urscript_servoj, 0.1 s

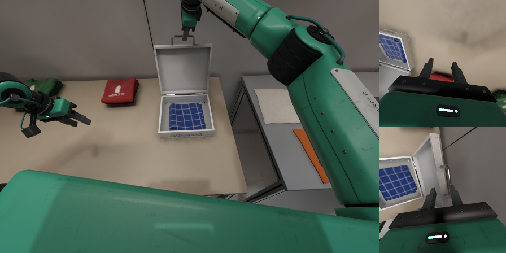R joints 95 -6 -77 43 -105 75 -55, 802 129 1182, 40 24 -88, 87 19 45, 36. L joints 55 104 -65 130 -88 60 -143, 395 464 1024, 25 -16 -96, -16 97 -20, 48. Torso joints 692. Base. Head 8 55. Camera 126 13 1472, 57 8 -82, 14 -99 0
servoj([1.6603, -0.1134, -1.3434, 0.7485, -1.8256, 1.3146, -0.9591]) # right
rq_move(172) # right
servoj([0.9586, 1.8165, -1.1394, 2.2625, -1.5408, 1.0539, -2.4907]) # left
rq_move(144) # left
set_torso([0.692])
set_base([0.000, 0.000, 0.0000])
set_head([0.1387, 0.9603])

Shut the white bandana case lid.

servoj([1.6505, -0.1494, -1.3374, 0.6500, -1.8246, 1.2710, -0.9902]) # right
servoj([0.9631, 1.8447, -1.1576, 2.2682, -1.5282, 1.0392, -2.5148]) # left
rq_move(137) # left
set_torso([0.693])
